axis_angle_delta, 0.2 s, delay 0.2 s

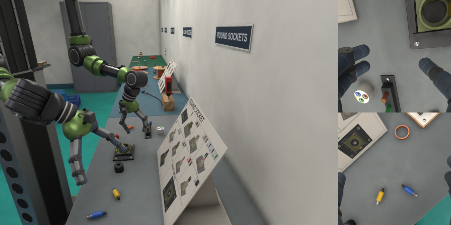R 491 -308 200, 55 -12 -83, -30 -95 -7, 126, tips 0 -75 146, 12 74 147, -12 74 147. L 411 98 92, 25 -4 -97, -97 -9 -25, 63, tips 0 41 145, 12 -40 147, -12 -40 146. Base. Camera 777 -728 531, -23 90 -37, 97 24 0

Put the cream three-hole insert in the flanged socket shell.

right position: 0.0 0.0 0.0
left position: 3.3 6.5 1.0; rotation: 0.09 -0.05 -0.99 19.6; gripper: 6.4; thumb: 0.0 0.0 0.0; index: 0.0 -0.1 0.0; middle: 0.0 -0.1 0.0
base: 0.0 0.0 0.0
